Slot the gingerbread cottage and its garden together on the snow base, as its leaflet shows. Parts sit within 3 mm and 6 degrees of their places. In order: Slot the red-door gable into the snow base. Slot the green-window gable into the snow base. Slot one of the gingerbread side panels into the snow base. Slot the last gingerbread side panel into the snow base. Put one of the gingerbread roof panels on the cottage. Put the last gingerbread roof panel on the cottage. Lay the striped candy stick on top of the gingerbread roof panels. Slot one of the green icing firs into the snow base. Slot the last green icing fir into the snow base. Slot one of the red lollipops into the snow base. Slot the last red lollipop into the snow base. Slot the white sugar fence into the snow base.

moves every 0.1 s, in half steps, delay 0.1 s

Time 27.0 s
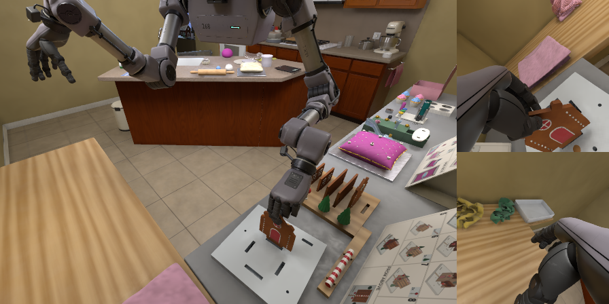C534 R380539404498600491403500526096t515488623i526605624m505606625r484606622l460602603e441548445 L536618347495598481569518570003t514462624i521443625m505444625r488457556l472459551e589569446

L501504503495498502500
L501508503
L500508500
L498508499
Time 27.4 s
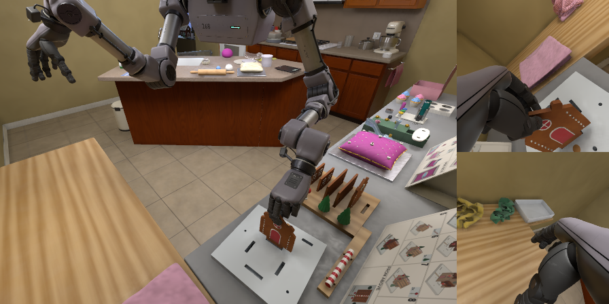C534 R380539404498600491403500526096t515488623i526605624m505606625r484606622l460602603e441548445 L536619347494597478569520570003t514462624i521443625m505444625r488457556l472459551e589569447

L498508499
L500506500
hold
hold
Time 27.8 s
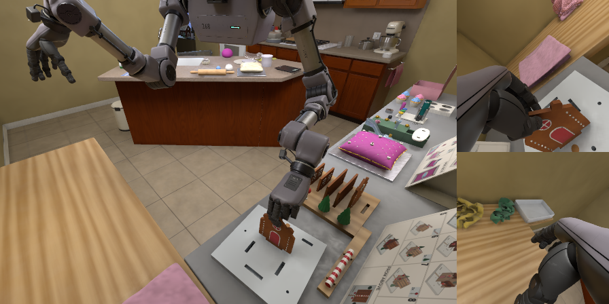C534 R380539404498600491403500526096t515488623i526605624m505606625r484606622l460602603e441548445 L536620347494597478569520570003t514462624i521443625m505444625r488457556l472459551e588569447

hold
L500504500
L500510500t501485495i500507498m500506497
L500510500
L500508500t500489496i500506498m500505497
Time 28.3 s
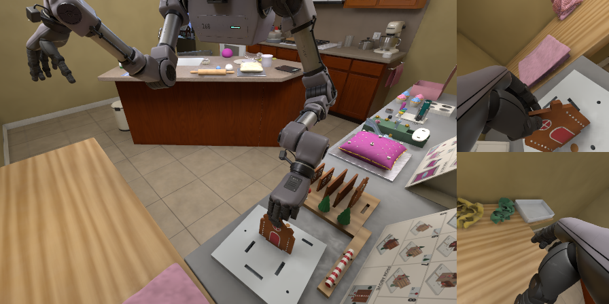C534 R380539404498600491403500526096t515488623i526605624m505606625r484606622l460602603e442548445 L536621347494597478569520570003t514462624i521443625m505444625r488457556l472459551e588570448

Lt500496498i500502499m500502499
Lt500501500i500499500m500500501
Lm500499500
Li500499500m500499500
Lt500501500i500499500m500499500
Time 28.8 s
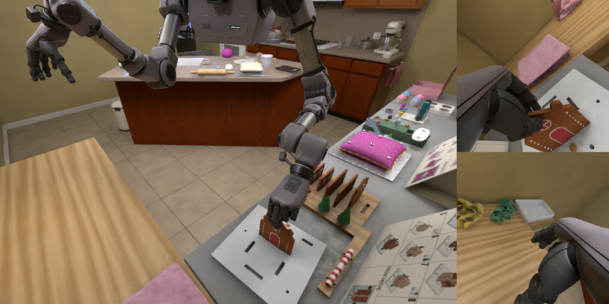C534 R380539404498600491403500526096t515488623i526605624m505606625r484606622l460602603e442548445 L536622347494597478569520570007t514464624i521442625m505443625r488457556l472459551e587570448

Lt500503500i500497500m500497500
Lt500504500i500496500m500496500
Lr500501501l500501501
Lt501502500m500497500r500501505l500501504
Lr500501505
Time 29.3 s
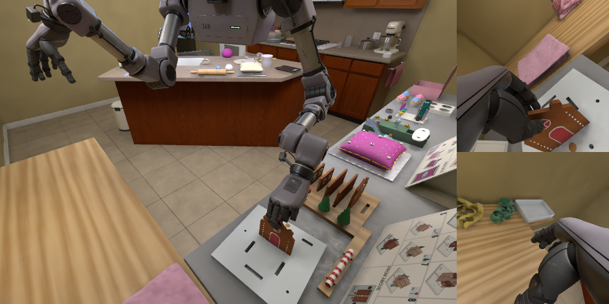C534 R380539404498600491403500526096t515488623i526605624m505606625r484606622l460602603e442548445 L536623347494597478569520570014t514467624i522438625m505439626r488457556l472460551e587570448

Lt501501500r500501505l500501505
Lr500501505l500501504
Lr500501504
Lr500501504l500501503
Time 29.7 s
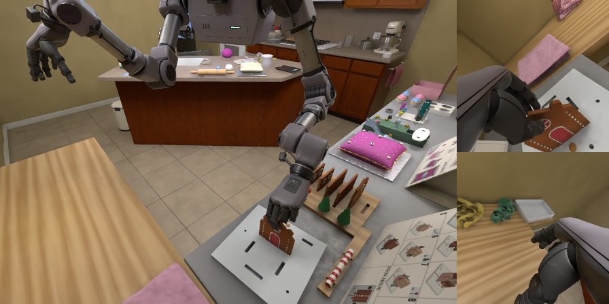C534 R380539404498600491403500526096t515488623i526605624m505606625r484606622l460602603e441548445 L536623347494597478569520570016t515468624i522438625m505437626r488459562l473461557e587570448

L500496500r500501502
L500480500500498500500
L504462502500496500500
L520458509502484496500
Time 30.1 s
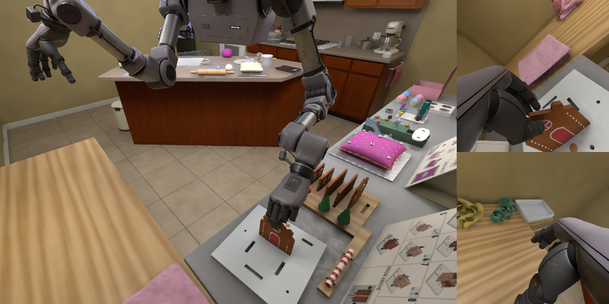C534 R380539404498600491403500526096t515488623i526605624m505606625r484606622l460602603e441548445 L536621347494597478568520570016t515468624i522438625m505437626r489460566l473462560e588570448

L538460518504472493500
L547468526505466491500
L551476528505464491500
L556486531505464491500
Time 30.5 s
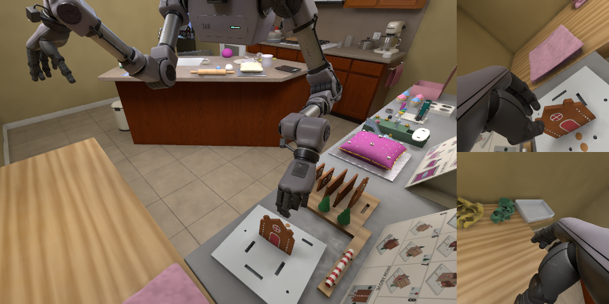C534 R380539404498600491403500526096t515488623i526605624m505606625r484606622l460602603e441548445 L543612351502598480556516582016t515468624i522438625m505437626r489460566l473462560e594567451

L561496531503464490500
L562504532504464489500
L564508533506466489500
L568510535506466489500
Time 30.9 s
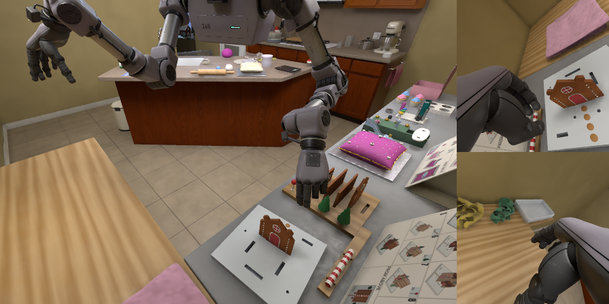C534 R380539404498600491403500526096t515488623i526605624m505606625r484606622l460602603e441548445 L556610357513598485532510594016t515468624i522438625m505437626r489460566l473462560e601563457

L570510534506464489500
L566510534505464491500
L569508533505464491500
L569506533505466491500
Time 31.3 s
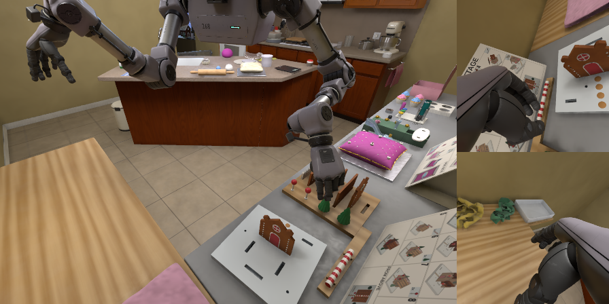C534 R380539404498600491403500526096t515488623i526605624m505606625r484606622l460602603e441548445 L572612365522597494507505600016t515468624i522438625m505437626r489460566l473462560e608557460

L570504534506464489500
L569502533506466489500
L570500534507464492500
L569500531507464492500
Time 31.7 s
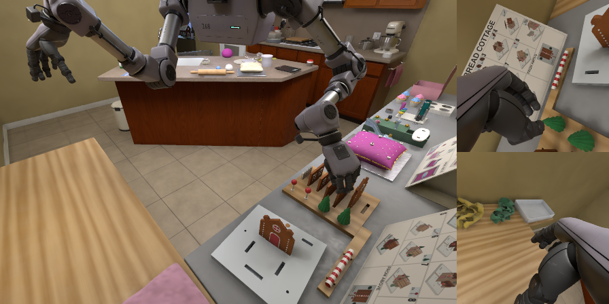C534 R380539404498600491403500526096t515488623i526605624m505606625r484606622l460602603e441548445 L587613373529596504480502598016t515468624i522438625m505437626r489460566l473462560e615549460

L568498530506466489500
L567498532506466489500
L567498532507466492500
L565498531507464492500
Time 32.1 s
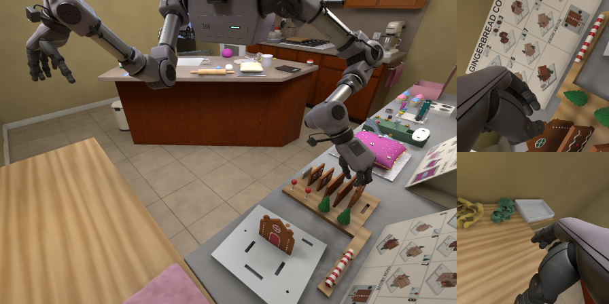C534 R380539404498600491403500526096t515488623i526605624m505606625r484606622l460602603e441548445 L602613380532593515456500590016t515468624i522438625m505437626r489460566l473462560e623538455

L559500526505468491500
L542508519504476493500
L527512513505484496500
L510510508503492499500
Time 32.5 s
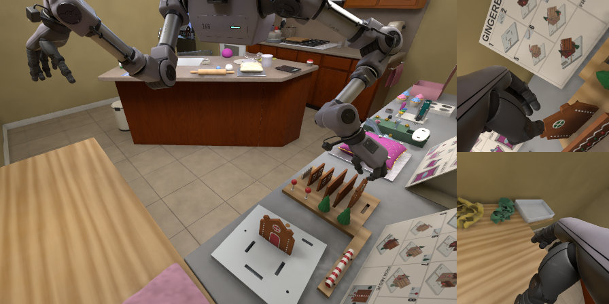C534 R380539404498600491403500526096t515488623i526605624m505606625r484606622l460602603e441548445 L614613386532591526436501577016t515468624i522438625m505437626r489460566l473462560e628528449

hold
hold
hold
L498512499
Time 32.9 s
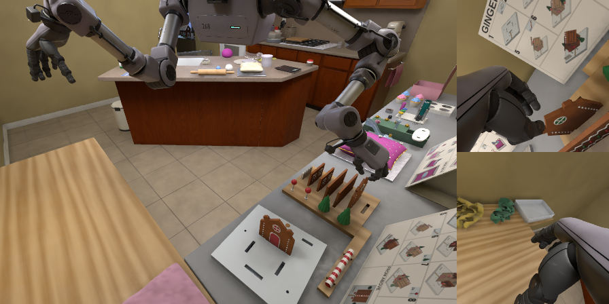C534 R380539404498600491403500526096t515488623i526605624m505606625r484606622l460602603e441548445 L616615387532591528433500575016t515468624i522438625m505437626r489460566l473462560e627530450

L499526497
L499534502
L500532500
L500526500500500500500
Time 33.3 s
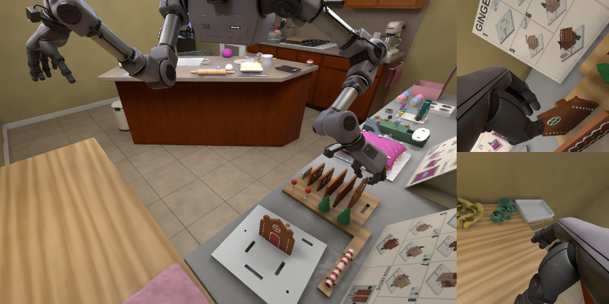C534 R380539404498600491403500526096t515488623i526605624m505606625r484606622l460602603e442548445 L616619387532591528433500575016t515468624i522438625m505437626r489460566l473462560e623539455

L500518500
L500510500
hold
hold
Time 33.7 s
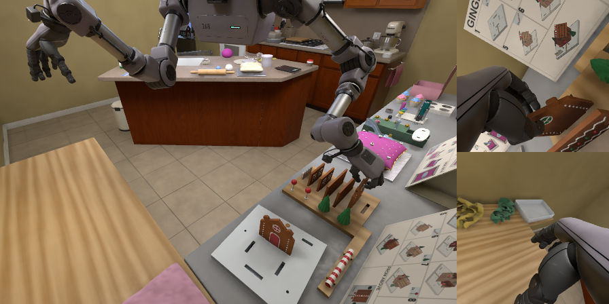C534 R380539404498600491403500526096t515488623i526605624m505606625r484606622l460602603e442548445 L616623387532591528433500575016t515468624i522438625m505437626r489460566l473462560e619544458

Lm500502500
Lt500496501i500503501m500506500
hold
Lt500496500i500504500m500506499
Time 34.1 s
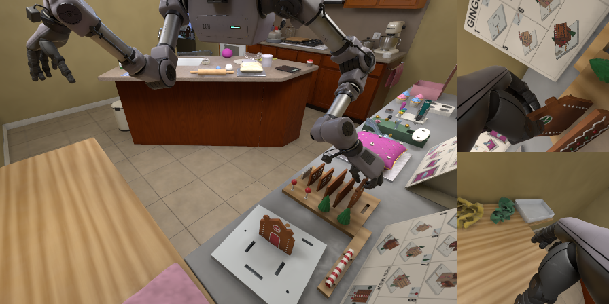C534 R380539404498600491403500526096t515488623i526605624m505606625r484606622l460602603e442548445 L615623387532591528433500575012t515467625i522439626m505441626r489460566l473462560e619545458

Lt500494500i499506500m500506500
Lt500494500i499506500m500505500
L500498500t500499500i499506500m500500499
L502492501t501492497i500504498m500505497
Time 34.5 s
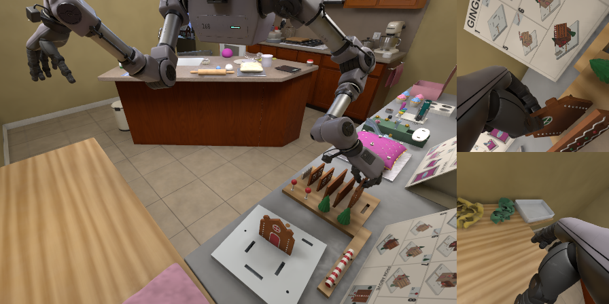C534 R380539404498600491403500526096t515488623i526605624m505606625r484606622l460602603e441548445 L615623387532591528433500575005t515464626i521444626m505445627r489460566l473462560e619545458

L502482501t502478491i499510495m500511494r500500498l500500498
L501470498t504466484i499515493m500516492r500500497
L499468497t505464482i499518492m500517491l500500497
L498478499r500500497
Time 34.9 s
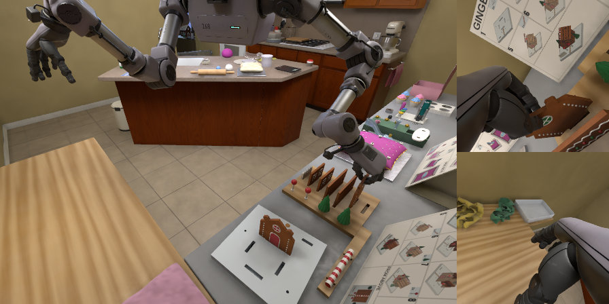C534 R380539404498600491403500526096t515488623i526605624m505606625r484606622l460602603e441548445 L616619387532591528434500575002t515462624i521445625m505446625r489460564l473462558e622540456

L500492500r500500497l500500498
Ll500500498
Lr500500497l500500498
L498496499
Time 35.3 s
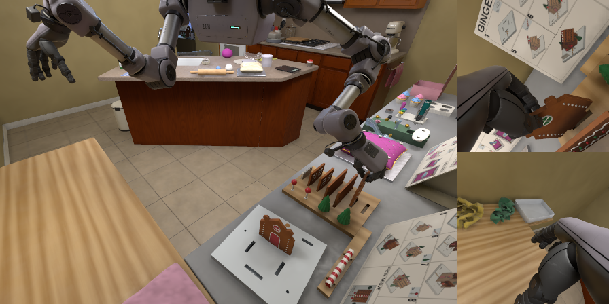C534 R380539404498600491403500526096t515488623i526605624m505606625r484606622l460602603e441548445 L616617387532591528433500575002t515462624i521445625m505446625r489460561l473462555e625535453

L487484495501508498500r500499497l500499498
L471470486500518496500
L451456473500528496500
L434446462501534494500r500499498l500499498
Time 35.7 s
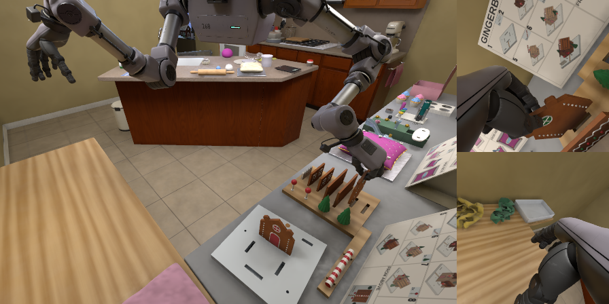C534 R380539404498600491403500526096t515488623i526605624m505606625r484606622l460602603e442548445 L611612385536590525441501581002t515462624i521445625m505446625r488459557l473461553e625534453

L428442453501536494500
L421442448500538496500
L423444444498536495500
L423446441497536496500
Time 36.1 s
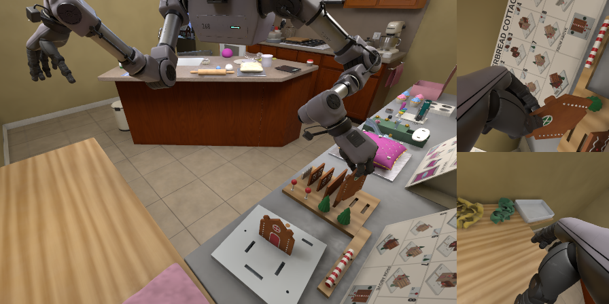C534 R380539404498600491403500526096t515488623i526605624m505606625r484606622l460602603e442548445 L596599374545588514465503594002t515462624i521445625m505446625r488458556l472460552e620543452

L421452440499536497500
L422456439498536499500
L416462438500536500500
L415468435500538500500
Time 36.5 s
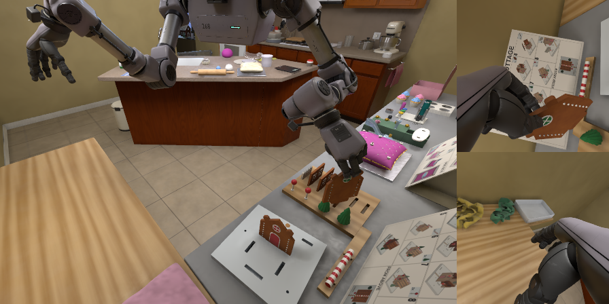C534 R380539404498600491403500526096t515488623i526605624m505606625r484606622l460602603e442548445 L578589360548587501491504600002t515462624i521445625m505446625r488458556l472460551e604559449

L412480436499538502500
L411488437499538502500
L411502442501536503500
L409512441501538503500
